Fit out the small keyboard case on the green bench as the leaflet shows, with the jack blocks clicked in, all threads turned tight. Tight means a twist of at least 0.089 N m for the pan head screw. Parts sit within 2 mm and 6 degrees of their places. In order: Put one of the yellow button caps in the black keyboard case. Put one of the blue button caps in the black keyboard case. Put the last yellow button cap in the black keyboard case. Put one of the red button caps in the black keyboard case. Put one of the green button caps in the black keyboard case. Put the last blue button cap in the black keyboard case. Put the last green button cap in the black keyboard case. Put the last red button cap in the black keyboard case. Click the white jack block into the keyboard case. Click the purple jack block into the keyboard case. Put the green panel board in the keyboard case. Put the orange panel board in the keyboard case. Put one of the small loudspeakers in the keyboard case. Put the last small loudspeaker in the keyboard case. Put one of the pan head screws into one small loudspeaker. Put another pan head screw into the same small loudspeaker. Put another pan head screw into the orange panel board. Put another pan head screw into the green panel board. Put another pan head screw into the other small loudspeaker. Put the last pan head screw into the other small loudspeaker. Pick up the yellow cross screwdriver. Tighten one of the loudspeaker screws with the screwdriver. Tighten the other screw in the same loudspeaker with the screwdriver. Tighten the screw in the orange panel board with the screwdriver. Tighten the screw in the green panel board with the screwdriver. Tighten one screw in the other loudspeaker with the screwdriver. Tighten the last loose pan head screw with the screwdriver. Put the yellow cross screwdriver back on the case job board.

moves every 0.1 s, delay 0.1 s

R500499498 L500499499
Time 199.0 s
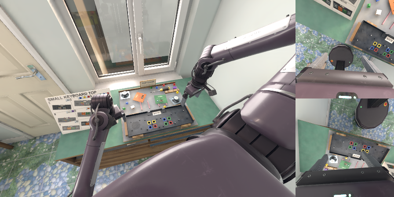C551 R559637352500600500416500446110e587513305 L450649317500600500584500555110e443625232 E467551

B501497502
B503489506
R500499500 L500500499 B505479512
B508469517
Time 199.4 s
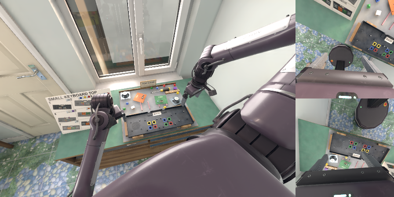C551 R559636353500600500416500446110e588514307 L451649318500600500584500555110e444625234 E467551

B511461522
B513455525
B513452527
B513452527
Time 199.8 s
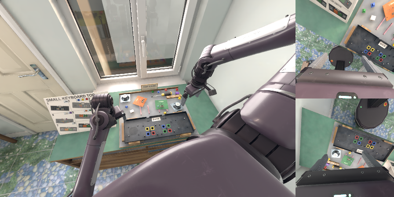C551 R559637352500600499416500446110e587514306 L450649317500600500584500555110e442624232 E467551

B513455525
B512460523
B509466520
B506474515
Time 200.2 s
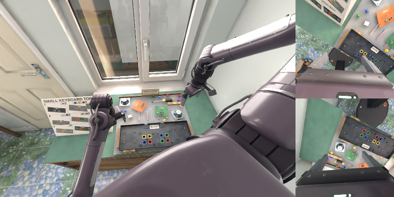C551 R558637351500600499416500445110e586513305 L450649316500600500584500555110e442625231 E467551

B504484509
hold
hold
B500500500
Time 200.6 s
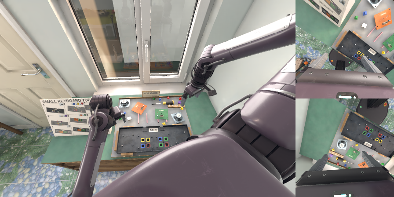C551 R558637351500600499416500445110e586513304 L450649316500600500584500555110e441625230 E467551

L499499500
L500496507502500502500
L499492514506501506500
L495486519511502508500
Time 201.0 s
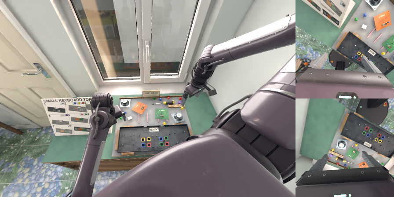C551 R559637352500600500416500446110e587514306 L450648319498600502584501555110e442624233 E467551

L492479525515502510500
L492473532519503512500e482492512
L496466537522505513500e479489514
L502461541525507514500e474486515
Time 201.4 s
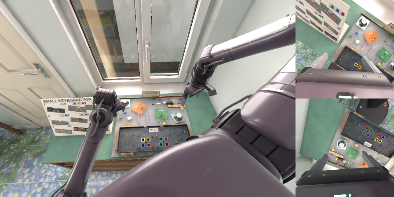C551 R559637352500600500416500445110e587513306 L447636334480593531586502550110e432621238 E467551

L510457542528509513500
L518455538529513511500
L526457532527516509500e466475515
L534464523525520506500e465471515
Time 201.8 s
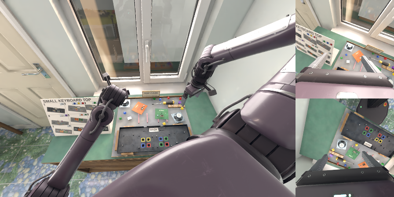C551 R559637352500600499416500445110e587513305 L455617351475567570594500534110e418611244 E467551

L539475513520523504500e464467513
L540489502514525503500e465464510
L538504491507527502500e468461508
L532518481499527502500e470458507
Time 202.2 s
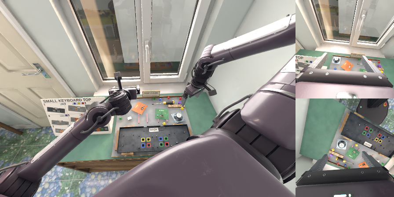C551 R559637352500600500416500445110e587513305 L472612354501549587600501498110e402595249 E467551

L519531471491524502500e472456505
L503540463485519502500e476454503
L485546456480514503500e478455499
L469546451475509503500e481455496
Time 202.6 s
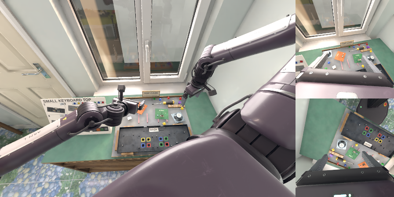C551 R559637352500600500416500445110e587513305 L474629339523565572595501469110e391576250 E467551

L456543448473503504500e485457494
L447536446472497505500e487457493
L442528445472493505500e490460491
Re500502502 L442519446474490506500e492466489
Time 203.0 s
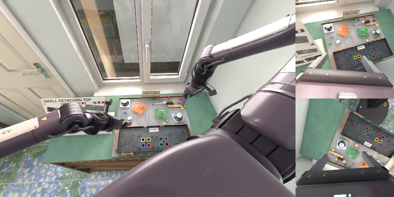C551 R559637352500600500416500445110e587513305 L453645317517590541596494472110e384557245 E467551

L445512448476488506500e494472490
L450506452479486505500e495474489
L457501458482486505500e497477491
L465498464485488505500e499482494
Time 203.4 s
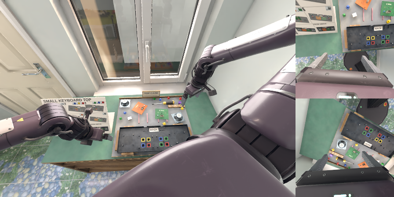C551 R559637352500600499416500445110e587513305 L431648297505599513600496493110e381546240 E467551

L474496471489490504500e499487495
L482497478492493502500e500490496
L490498487495496501500
L496499494
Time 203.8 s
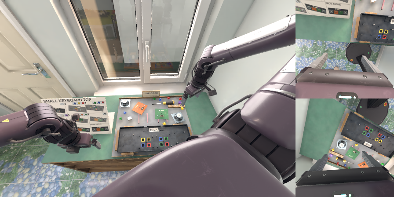C551 R559637352500600500416500445110e587514306 L422647287500600500600500505110e381541237 E467551

hold
L500499499
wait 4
L500499497
hold
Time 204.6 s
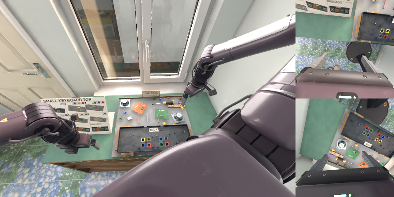C551 R559637352500600500416500445110e587513305 L422647287500600500600500505110e381541237 E467551

hold
hold
hold
R501499498500501500500
R503500498500502501500
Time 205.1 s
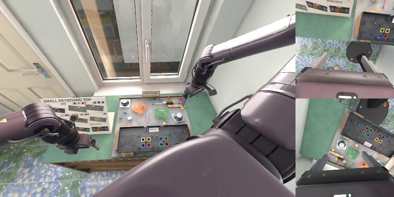C551 R559637352500600499416500446110e588513305 L422647287500600500600500505110e381541237 E467551

R504501498500503501500e506505499
R506501498500504501500e509508498
R507503497500506502500e511510497
R508504496500507502500e513512495
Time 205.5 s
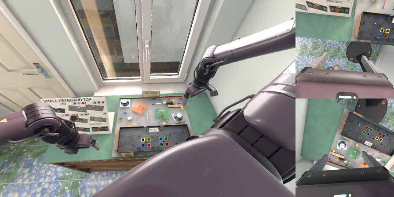C551 R562638352498600499413498452110e591516304 L422647287500600500600500505110e381541237 E467551

R508506495499508503500e514515495
R506508494499508504500e515517495
R505511492498508504500e515520495
R502513490497509504500e515523496
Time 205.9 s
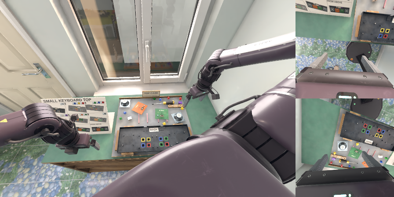C551 R564641350493600498408493461110e596521301 L422647287500600500600500505110e381541237 E467551

R498515489497509505500e515526496
R495517489496507505500e514528498
R491519488495506505500e511531501
R486520487495506505500e509531502
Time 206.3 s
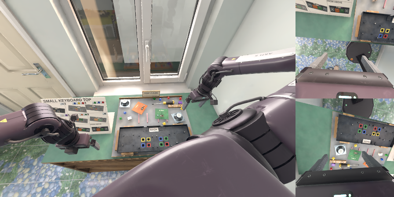C551 R562650345484598493405482475110e603534299 L422647287500600500600500505110e380541237 E467551

R481520487494505505500e506532505
R477520486494503504500e503533508
R474519487494501504500e499533511
R472517488494499503500e494531515
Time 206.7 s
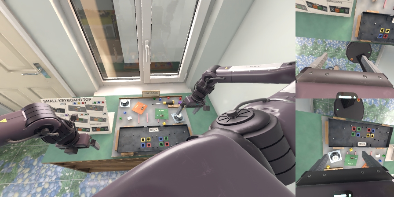C551 R553659340476596485405474482110e605548302 L422647287500600500600500505110e380541237 E467551

R471515489494497502500e491527518
R470512491495496501500e489524519
R471510493496496500500e487523519
R474507495496495499500e485520520
